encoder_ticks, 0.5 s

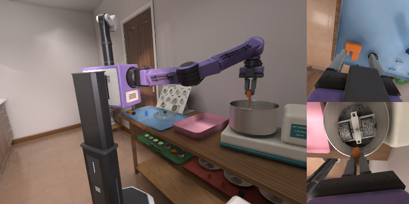R joints 89 108 109 69 32 137 -83, 240 -753 312, 0 1 -100, -14 -99 -1, 15. L joints 85 48 75 77 -63 -87 41, 564 318 71, -4 1 -100, -22 -98 0, 72. Torso joints 800. Base. Camera -638 -767 463, 81 54 -22, 54 -84 -7
3061,3271,3289,2837,2416,3610,1104,15,3013,2599,2901,2925,1333,1059,2519,72,800,0,0,2048

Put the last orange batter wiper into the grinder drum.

3186,3304,3069,2867,2535,3418,1230,0,2984,2624,2930,2922,1291,1090,2449,72,800,0,0,2048
